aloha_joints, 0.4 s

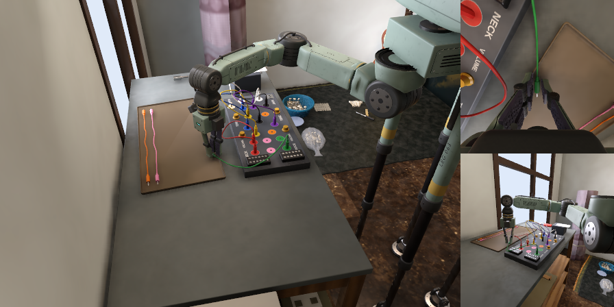R joints 62 94 -85 101 95 -94 -86, 726 -102 31, 0 0 -100, 82 58 0, 15. Torso joints 578. Base. Camera 782 781 728, -10 -77 -63, -98 17 -5
[1.086, 1.645, -1.478, 1.760, 1.661, -1.645, -1.505, 0.13, 0.578, 0.000, 0.000, 0.000]

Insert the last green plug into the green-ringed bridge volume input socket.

[1.056, 1.661, -1.499, 1.719, 1.671, -1.626, -1.263, 0.13, 0.576, 0.000, 0.000, 0.000]
